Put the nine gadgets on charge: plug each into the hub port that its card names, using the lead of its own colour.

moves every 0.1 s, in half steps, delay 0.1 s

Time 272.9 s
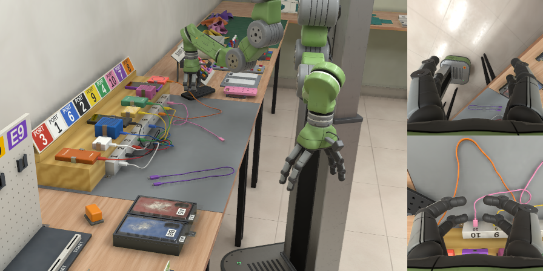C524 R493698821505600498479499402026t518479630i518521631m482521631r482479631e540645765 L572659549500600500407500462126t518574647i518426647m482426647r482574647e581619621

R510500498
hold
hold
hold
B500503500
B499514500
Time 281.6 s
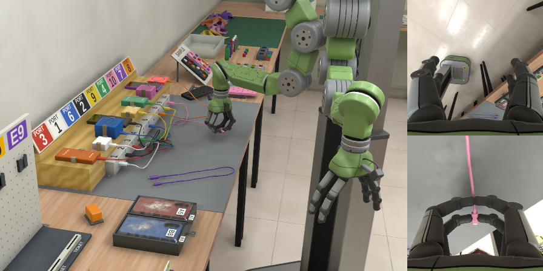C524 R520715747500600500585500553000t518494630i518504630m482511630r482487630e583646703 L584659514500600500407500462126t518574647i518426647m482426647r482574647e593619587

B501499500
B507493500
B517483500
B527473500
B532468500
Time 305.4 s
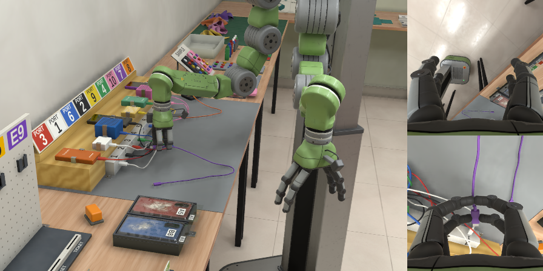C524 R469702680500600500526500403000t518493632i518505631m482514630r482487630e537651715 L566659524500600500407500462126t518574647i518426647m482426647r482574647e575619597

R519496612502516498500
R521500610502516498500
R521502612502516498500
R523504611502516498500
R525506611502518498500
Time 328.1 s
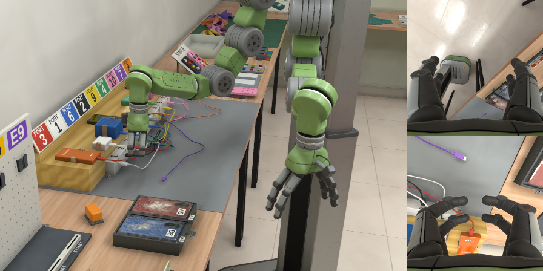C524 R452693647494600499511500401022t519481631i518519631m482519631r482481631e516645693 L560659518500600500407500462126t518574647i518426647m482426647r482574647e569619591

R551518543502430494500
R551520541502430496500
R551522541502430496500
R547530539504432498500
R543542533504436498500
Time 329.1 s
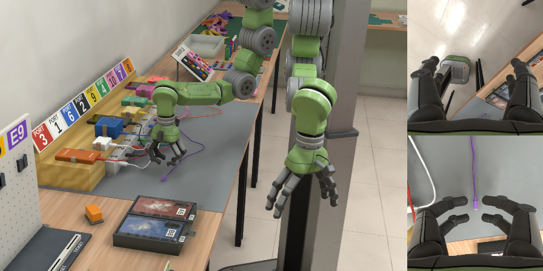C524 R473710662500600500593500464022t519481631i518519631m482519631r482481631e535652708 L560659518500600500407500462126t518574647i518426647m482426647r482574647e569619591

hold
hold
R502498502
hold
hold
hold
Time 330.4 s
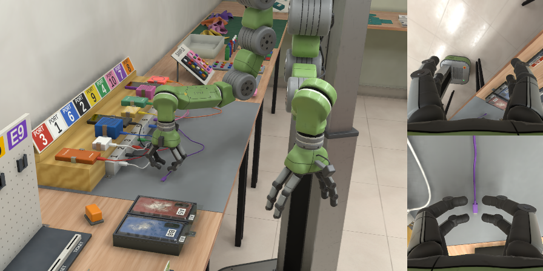C524 R473715662500600500594500467022t519481631i518519631m482519631r482481631e535652708 L560659518500600500407500462126t518574647i518426647m482426647r482574647e569619591

R500532500
R500526502
R500520504
R502512502
R502508502
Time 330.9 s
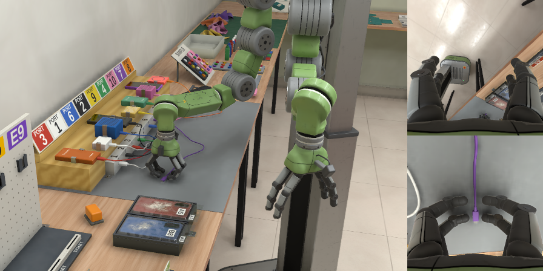C524 R472722662500600500594500467022t519481631i518519631m482519631r482481631e534653708 L560659518500600500407500462126t518574647i518426647m482426647r482574647e569619591

hold
hold
Rt500502500i500497500m500497500r500503500
Rt500505500i500495500m500495500r500505500
Ri500495500m500495500r500505500
Rt500504500i500495500m500495500r500505500
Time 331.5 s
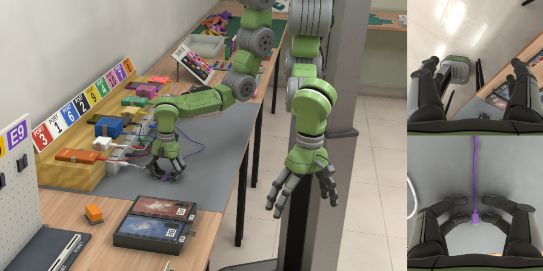C524 R473723662500600500594500466018t519483631i518517631m482517631r482483631e534653708 L560659518500600500407500462126t518574647i518426647m482426647r482574647e569619591

Rt500503500i500495500m500495500r500505500
Rt500503500i500495500m500495500r500505500
Rt500503500i500495500m500501500r500500499
Rt500504500i500495500m500501500r500500499
Rt500504500i500495500
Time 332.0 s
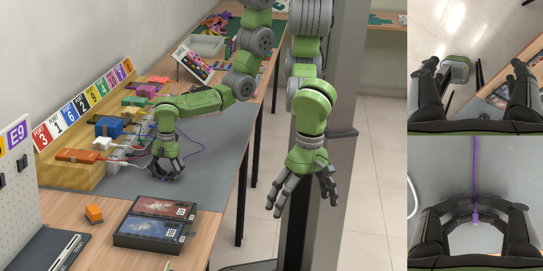C524 R473723662499600500594501467004t519489631i518509631m482513631r482487631e534653708 L560659518500600500407500462126t518574647i518426647m482426647r482574647e569619591

Rt500504500i500495500
Rt500504500i500495500
Rt500504500i500494500
Rt500500499i500499499m500499500
Rt500508493i500486490m500486492r500513493
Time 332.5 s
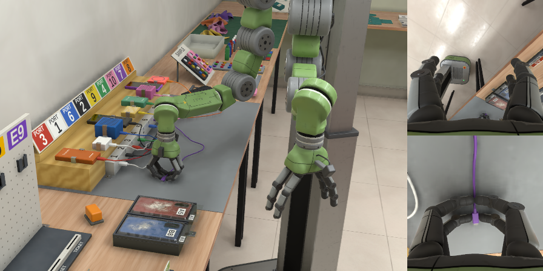C524 R472723662499600500594501466000t519492632i518506632m482514631r482487631e534653708 L560659518500600500407500462126t518574647i518426647m482426647r482574647e569619591

Rt500516487i500476480m500475483r500524484
Rt500522481i500469471m500470474r500530475
R500498502t500521483i500470473m500471476
R502490502
R502482502r500530476
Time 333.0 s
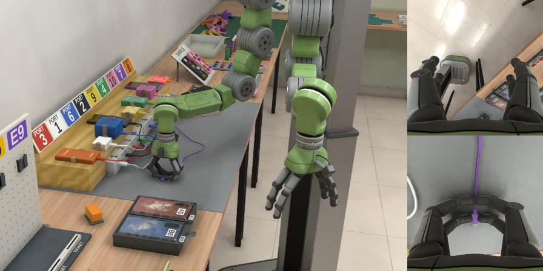C524 R472724662500600500594500467000t519493630i518506630m482511630r482488630e534653708 L560659518500600500407500462126t518574647i518426647m482426647r482574647e569619591

R500472502
R498466502
R500466502
R502472502
R502484502
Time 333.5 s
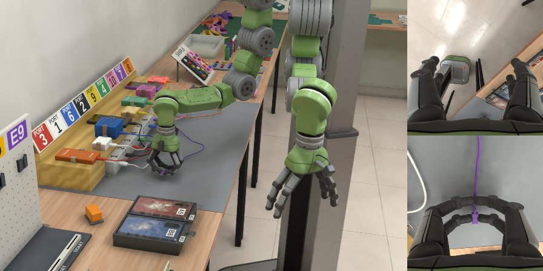C524 R472717662499600500594501467000t519493630i518506630m482511630r482488630e535652708 L560659518500600500407500462126t518574647i518426647m482426647r482574647e569619591

hold
hold
hold
R502484504500502500500
R500470510500504500500
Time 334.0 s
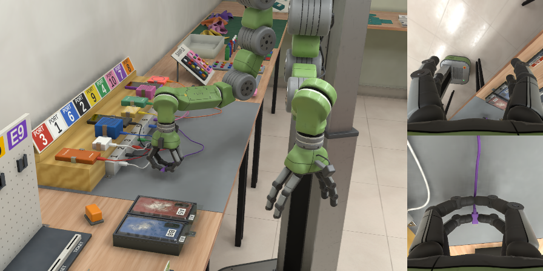C524 R473715662500600500594500466000t519493630i518506630m482511630r482488630e535652708 L560659518500600500407500462126t518574647i518426647m482426647r482574647e569619591

R501458528500508500500
R501458550500510500500
R500464576500516500500
R500476598500520500500
R503488610500522498500
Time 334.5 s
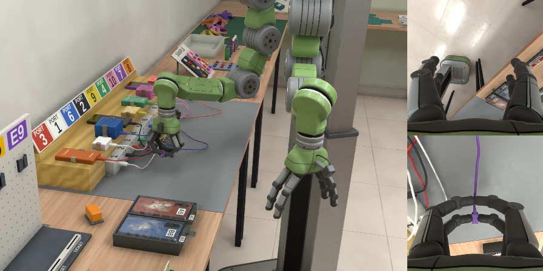C524 R472705674499600500590501457000t519493630i518506630m482511630r482488630e538652711 L560659518500600500407500462126t518574647i518426647m482426647r482574647e569619591

R505494612502524498500
R507498614502528500500
R507502614502530500500
R511504616502532500500
R513504616502532500500
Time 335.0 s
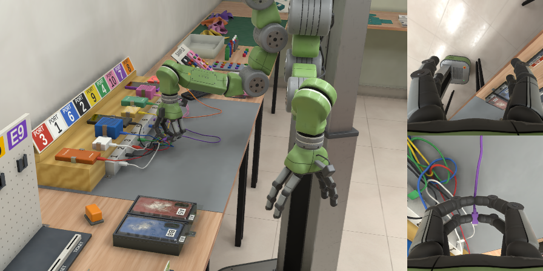C524 R474704703500600499578500437000t519493630i518506630m482511630r482488630e548651716 L560659518500600500407500462126t518574647i518426647m482426647r482574647e569619591

R515504616502534500500
R515502616502534500500
R517500616504534498500
R519500614504534498500
R521498614502536500500
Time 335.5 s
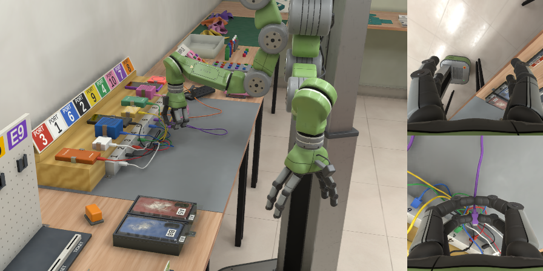C524 R478704735500600500553500415000t519493630i518505630m482511630r482488630e551651714 L560659518500600500407500462126t518574647i518426647m482426647r482574647e569619591

R523496613502536500500
R525490613502536498500
R525486611502536498500
R523482611502534498500
R523478611504532498500
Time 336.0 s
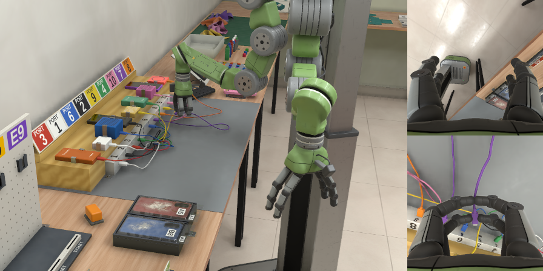C524 R484702760501600499526499403000t519493630i518505630m482511630r482488630e546651715 L560659518500600500407500462126t518574647i518426647m482426647r482574647e569619591

R521474612502532498500
R519476612502532498500
R517480614502530498500r500531476
R513486612502528498500
R505494614502526500500
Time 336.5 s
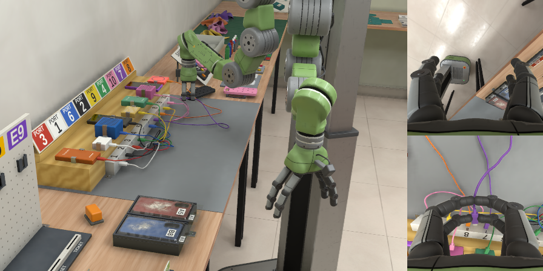C524 R489696789502600500498500400000t519493631i518505630m482511630r482488630e535648728 L560659518500600500407500462126t518574647i518426647m482426647r482574647e569619591

R499502612502522500500r500531475
R487508612502520500500
R470512607502518500500
R448514589502512500500
R434514570
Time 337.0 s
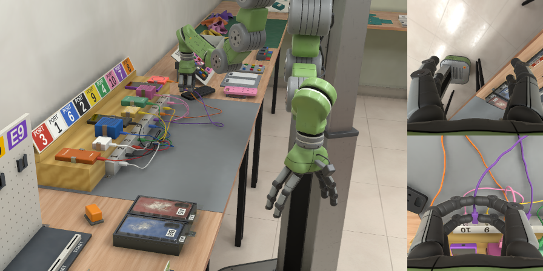C524 R484699819503600499479499402000t519493631i518505630m482511630r482488630e522640754 L560659518500600500407500462126t518574647i518426647m482426647r482574647e569619591

R431514548
R439510529
R452506515502500502500
R468502507
R484502502
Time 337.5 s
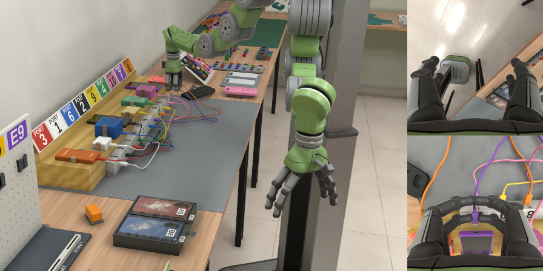C524 R470701827503600499479500402000t519493631i518505630m482511630r482488630e512630765 L560659518500600500407500462126t518574647i518426647m482426647r482574647e569619591

hold
hold
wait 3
R504498498
hold
hold
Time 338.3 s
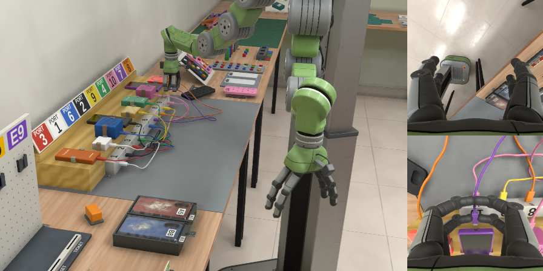C524 R469702827502600500479500402000t519493631i518505631m482511630r482488630e511630764 L560659518500600500407500462126t518574647i518426647m482426647r482574647e569619591

hold
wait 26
R494496500500500502500
R488496500502500502500
R486496502i500470472
R490498502
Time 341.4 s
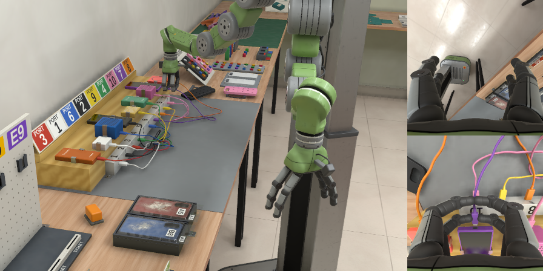C524 R467701827502600500479501402000t519493631i518505630m482511630r482488630e511630765 L560659518500600500407500462126t518574647i518426647m482426647r482574647e569619591

R492496502
R494498500
R490498502
R488496502
R488496502
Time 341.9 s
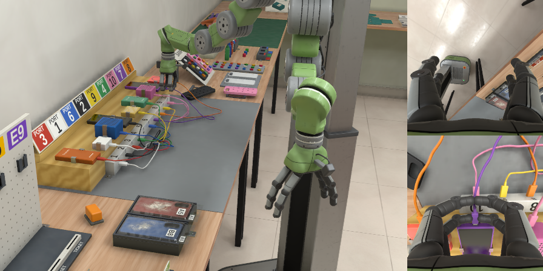C524 R465701828502600500479501402000t519493631i518505630m482511630r482488630e509628766 L560659518500600500407500462126t518574647i518426647m482426647r482574647e569619591

R484496502
R482496504
R482496504
R484496504
hold
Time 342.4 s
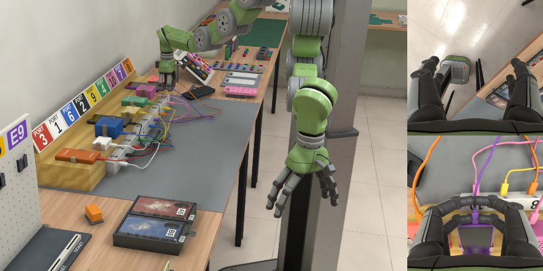C524 R464702828502600500478501402000t519493631i518505630m482511630r482488630e507626767 L560659518500600500407500462126t518574647i518426647m482426647r482574647e569619591

R490496502
R496496500
R496496500
R496496500
hold
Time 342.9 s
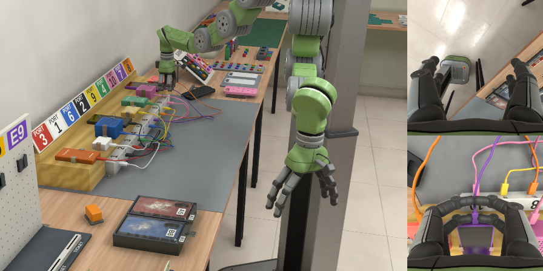C524 R464702828501600500478501402000t519493631i518505630m482511630r482488630e508627767 L560659518500600500407500462126t518574647i518426647m482426647r482574647e569619591

hold
Rt500518485i500473476m500473479r500528478
Rt500507493i500487489m500485490r500516489
Rt500493499i500506498m500501499r500500498
Rt500488500i500514500m500508501r500493500
Rt499488501i500516501m500509501r500492501
Ri500512502m500509501r500493501
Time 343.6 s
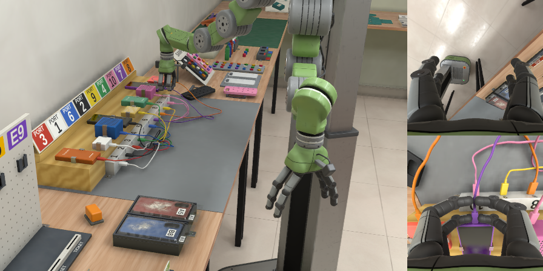C524 R463701828501600501479501402005t519487630i518509629m482513630r482486630e508627767 L560659518500600500407500462126t518574647i518426647m482426647r482574647e569619591

Rt500498500i500504500m500503500r500497500
hold
R506492500i500499500m500499500r500501500
R510480498m500499500
R522472495
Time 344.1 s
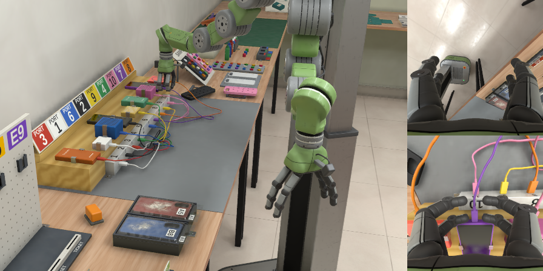C524 R463701828501600501479501402023t519480630i518520630m482520630r482480630e508627767 L560659518500600500407500462126t518574647i518426647m482426647r482574647e569619591

R538466491
R558468489
R578472484
R592480482
R596484480498500500500
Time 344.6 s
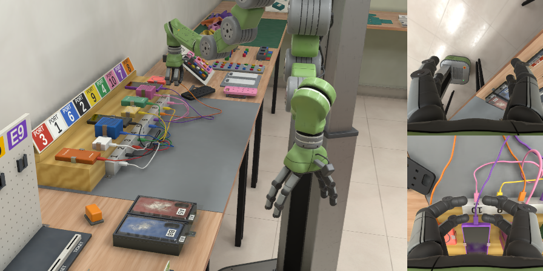C524 R474693826501600501479501402022t519481630i518519630m482519630r482481631e516634761 L560659518500600500407500462126t518574647i518426647m482426647r482574647e569619591

R594488480
R590490480
R580494482
R568496486
R552496491
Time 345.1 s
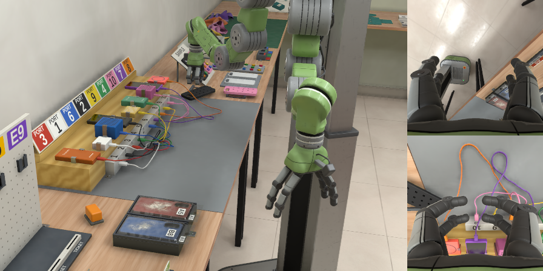C524 R497690821500600501479501402022t519481630i518519630m482519630r482481631e529641752 L560659518500600500407500462126t518574647i518426647m482426647r482574647e569619591

R538496493
R522498495
R510500498
hold
hold
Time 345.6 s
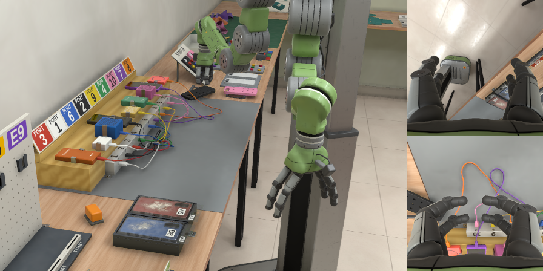C524 R505690819501600500479501402022t519481630i518519630m482519630r482481631e532642749 L560659518500600500407500462126t518574647i518426647m482426647r482574647e569619591

hold
hold
hold
hold
hold
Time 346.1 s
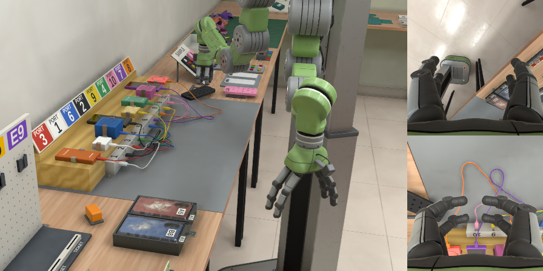C524 R505690819501600500479500402022t519481630i518519630m482519630r482481631e532642749 L560659518500600500407500462126t518574647i518426647m482426647r482574647e569619591

hold
hold
hold
hold
hold
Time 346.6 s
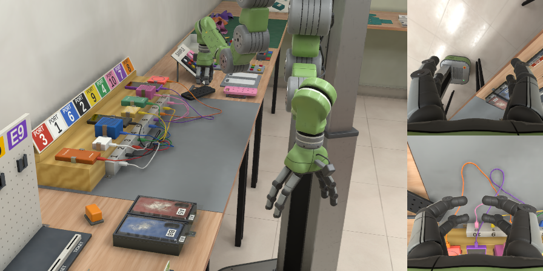C524 R505690819501600500479500402022t519481630i518519630m482519630r482481631e532642749 L560659518500600500407500462126t518574647i518426647m482426647r482574647e569619591

done
